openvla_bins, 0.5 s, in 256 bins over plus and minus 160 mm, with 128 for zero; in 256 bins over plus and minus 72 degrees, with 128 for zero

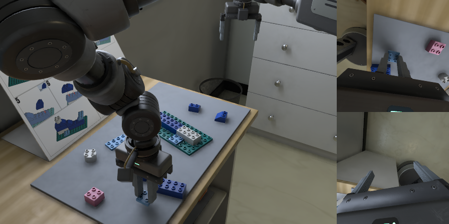R 254 -274 1307, 0 83 56, 100 1 -1, 110. L -50 178 787, 0 82 57, -85 -30 44, 25. Base. Camera 637, 0 -83 -56

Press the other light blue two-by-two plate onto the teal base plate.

128 128 128 128 128 128 255 166 70 187 128 136 133 0 128 128 128
